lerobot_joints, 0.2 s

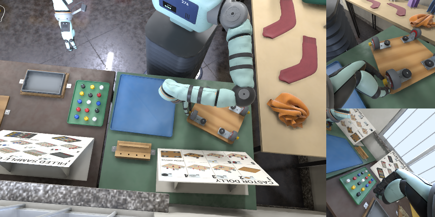R joints 47 102 -42 124 101 -37 16, 472 -297 212, 14 9 -99, 81 57 17, 0, tips 9 36 102, 19 38 104, 2 42 106. L joints 68 54 -76 112 127 -137 -31, 397 266 50, 37 61 -70, 86 5 50, 13, tips 13 -22 105, 13 -57 105, 5 -38 60. Torso joints 208. Base. Camera 779 283 1065, -31 -12 -94, -52 85 6
{"right_j1.pos": 47.4, "right_j2.pos": 102.0, "right_j3.pos": -42.4, "right_j4.pos": 123.6, "right_j5.pos": 101.4, "right_j6.pos": -36.7, "right_j7.pos": 15.8, "right_grip.pos": 0, "right_thumb_x.pos": 8.7, "right_thumb_y.pos": 36.3, "right_thumb_z.pos": 101.7, "right_index_x.pos": 18.5, "right_index_y.pos": 38.1, "right_index_z.pos": 104.0, "right_middle_x.pos": 2.1, "right_middle_y.pos": 42.4, "right_middle_z.pos": 105.9, "left_j1.pos": 68.4, "left_j2.pos": 53.8, "left_j3.pos": -76.2, "left_j4.pos": 111.6, "left_j5.pos": 126.9, "left_j6.pos": -136.9, "left_j7.pos": -30.7, "left_grip.pos": 16, "left_thumb_x.pos": 12.6, "left_thumb_y.pos": -22.1, "left_thumb_z.pos": 104.7, "left_index_x.pos": 13.1, "left_index_y.pos": -56.9, "left_index_z.pos": 105.3, "left_middle_x.pos": 5.1, "left_middle_y.pos": -37.8, "left_middle_z.pos": 60.0, "t1.pos": 208.1, "forward.pos": 0.0, "left.pos": 0.0, "turn_left.pos": 0.0}

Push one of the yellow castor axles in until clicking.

{"right_j1.pos": 47.4, "right_j2.pos": 102.1, "right_j3.pos": -42.4, "right_j4.pos": 123.6, "right_j5.pos": 101.4, "right_j6.pos": -36.6, "right_j7.pos": 15.8, "right_grip.pos": 0, "right_thumb_x.pos": 8.6, "right_thumb_y.pos": 36.8, "right_thumb_z.pos": 101.6, "right_index_x.pos": 18.3, "right_index_y.pos": 37.4, "right_index_z.pos": 103.7, "right_middle_x.pos": 2.8, "right_middle_y.pos": 41.0, "right_middle_z.pos": 105.3, "left_j1.pos": 72.3, "left_j2.pos": 54.1, "left_j3.pos": -77.6, "left_j4.pos": 112.9, "left_j5.pos": 130.7, "left_j6.pos": -137.0, "left_j7.pos": -28.8, "left_grip.pos": 16, "left_thumb_x.pos": 12.7, "left_thumb_y.pos": -21.9, "left_thumb_z.pos": 104.7, "left_index_x.pos": 13.0, "left_index_y.pos": -56.9, "left_index_z.pos": 105.3, "left_middle_x.pos": 5.6, "left_middle_y.pos": -37.7, "left_middle_z.pos": 61.1, "t1.pos": 208.1, "forward.pos": 0.0, "left.pos": 0.1, "turn_left.pos": 0.0}
